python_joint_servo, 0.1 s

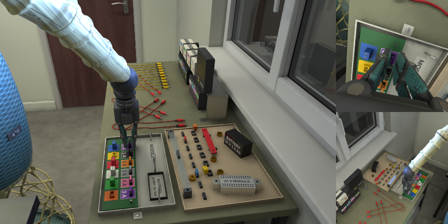R joints 138 1 48 118 -47 -43 -30, 533 130 44, 0 1 -100, 95 31 0, 16. Torso joints 488. Base. Camera 804 -604 620, -15 84 -51, 98 18 0
arm.servo_j([2.415, 0.019, 0.840, 2.053, -0.829, -0.747, -0.524])
arm.gripper.move(0.016)
torso.move(0.488)
base.move(0.000, 0.000, 0.000)

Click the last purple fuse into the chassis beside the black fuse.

arm.servo_j([2.415, 0.019, 0.840, 2.052, -0.828, -0.748, -0.525])
